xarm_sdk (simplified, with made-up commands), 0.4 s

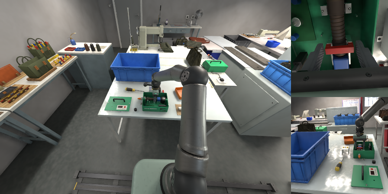R 626 83 56, 0 0 -100, 100 -3 0, 58. Base. Camera 13 152 704, 69 2 -72, 2 -100 0
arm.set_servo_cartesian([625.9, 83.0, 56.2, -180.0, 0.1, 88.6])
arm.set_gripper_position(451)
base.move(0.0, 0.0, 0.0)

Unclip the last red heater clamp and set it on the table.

arm.set_servo_cartesian([625.9, 83.1, 64.8, -180.0, 0.1, 88.6])
arm.set_gripper_position(304)
